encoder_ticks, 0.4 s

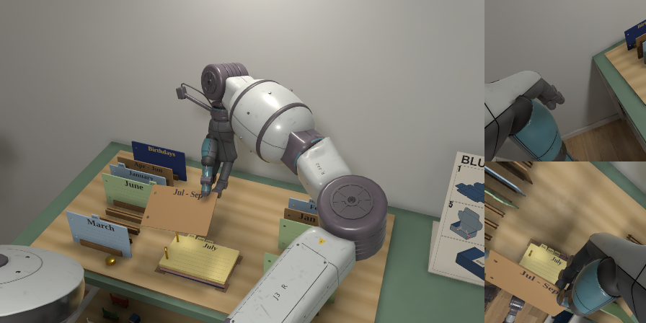R joints 148 35 -99 83 120 -112 61, 687 -145 208, -83 8 -55, 53 -19 -82, 0, tips 21 49 153, 33 68 155, 9 68 154. L joints 87 73 -9 113 76 -101 25, 632 493 243, 0 0 -100, -100 0 0, 119, tips 21 13 152, 30 -130 154, 6 -130 154. Torso joints 277. Base. Camera -190 -407 985, 78 16 -61, 21 -98 1
3734,2449,922,2994,3419,778,2747,0,21,49,153,33,68,155,9,68,154,3034,2878,1946,3334,2918,900,2333,119,21,13,152,30,-130,154,6,-130,154,277,0,0,2048

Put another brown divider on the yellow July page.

3743,2411,749,2894,3580,732,2654,0,23,61,149,32,61,152,9,63,152,3033,2878,1947,3334,2919,901,2333,119,21,13,152,30,-130,154,6,-130,154,277,0,0,2048
